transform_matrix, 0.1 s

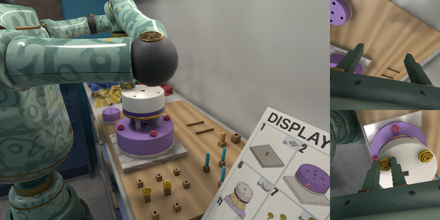R 349 -72 236, 0 0 -100, 99 10 0, 22. L 451 195 193, 5 -18 -98, 94 34 -1, 80. Base. Camera 256 -721 431, 29 87 -40, 95 -32 -1
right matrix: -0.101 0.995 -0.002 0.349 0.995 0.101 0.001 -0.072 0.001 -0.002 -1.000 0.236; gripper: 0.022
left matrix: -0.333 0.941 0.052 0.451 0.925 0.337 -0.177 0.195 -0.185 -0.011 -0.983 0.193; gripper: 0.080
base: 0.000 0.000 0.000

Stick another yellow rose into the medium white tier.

right matrix: -0.101 0.995 0.000 0.350 0.995 0.101 0.002 -0.071 0.002 0.000 -1.000 0.232; gripper: 0.000
left matrix: -0.333 0.941 0.052 0.451 0.925 0.337 -0.177 0.194 -0.184 -0.011 -0.983 0.193
